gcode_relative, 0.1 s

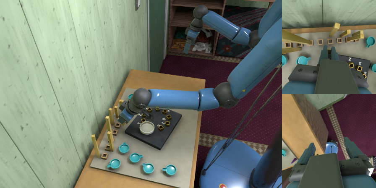R 523 -200 153, 17 0 -98, 0 -100 0, 94. L 612 421 99, 50 -4 -86, -3 -100 3, 12. Camera 175 1003 935, 36 -63 -69, -88 -47 -3

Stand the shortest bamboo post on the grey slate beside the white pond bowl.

T2 G91 G1 X-8.1 Y-8.1 Z1.1 A-0.5 B-0.3 C-3.9 S0.0
